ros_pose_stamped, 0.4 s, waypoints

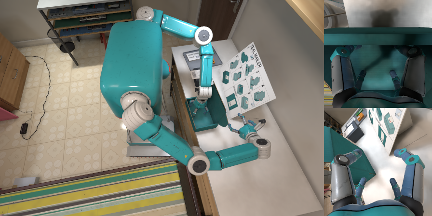R 553 -201 164, -3 79 -62, 21 -60 -77, 93, tips 0 -53 123, 53 0 123, 0 53 123, -52 0 124. L 365 -36 14, 0 -1 -100, 55 84 -1, 92, tips 0 53 123, 53 0 123, 0 -53 123, -52 0 123. Base. Camera 135 -542 1014, -1 46 -89, 100 0 -1
right_pose: {position: {x: 0.5529, y: -0.2013, z: 0.1635}, orientation: {x: -0.893, y: -0.101, z: -0.035, w: 0.437}}
right_gripper: {position: 0.0927}
right_thumb: {thumb_x: 0.0000, thumb_y: -0.0530, thumb_z: 0.1232}
right_index: {index_x: 0.0528, index_y: 0.0000, index_z: 0.1230}
right_middle: {middle_x: 0.0000, middle_y: 0.0531, middle_z: 0.1229}
right_ring: {ring_x: -0.0523, ring_y: 0.0000, ring_z: 0.1236}
left_pose: {position: {x: 0.3649, y: -0.0365, z: 0.0144}, orientation: {x: -0.287, y: -0.958, z: 0.003, w: 0.000}}
left_gripper: {position: 0.0923}
left_thumb: {thumb_x: 0.0000, thumb_y: 0.0529, thumb_z: 0.1232}
left_index: {index_x: 0.0533, index_y: 0.0000, index_z: 0.1225}
left_middle: {middle_x: 0.0000, middle_y: -0.0528, middle_z: 0.1230}
left_ring: {ring_x: -0.0523, ring_y: 0.0000, ring_z: 0.1227}
base: {forward: 0.0000, left: 0.0000, turn_left: 0.000}

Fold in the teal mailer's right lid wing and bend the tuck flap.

right_pose: {position: {x: 0.5425, y: -0.2003, z: 0.1636}, orientation: {x: -0.892, y: -0.098, z: -0.048, w: 0.439}}
right_gripper: {position: 0.0922}
right_thumb: {thumb_x: 0.0000, thumb_y: -0.0525, thumb_z: 0.1231}
right_index: {index_x: 0.0523, index_y: 0.0000, index_z: 0.1226}
right_middle: {middle_x: 0.0000, middle_y: 0.0525, middle_z: 0.1226}
right_ring: {ring_x: -0.0524, ring_y: 0.0000, ring_z: 0.1235}
left_pose: {position: {x: 0.3643, y: -0.0346, z: 0.0032}, orientation: {x: -0.287, y: -0.958, z: 0.002, w: 0.003}}
left_gripper: {position: 0.0932}
left_thumb: {thumb_x: 0.0000, thumb_y: 0.0529, thumb_z: 0.1235}
left_index: {index_x: 0.0523, index_y: 0.0000, index_z: 0.1245}
left_middle: {middle_x: 0.0000, middle_y: -0.0538, middle_z: 0.1238}
left_ring: {ring_x: -0.0538, ring_y: 0.0000, ring_z: 0.1241}
base: {forward: 0.0001, left: 0.0000, turn_left: 0.000}
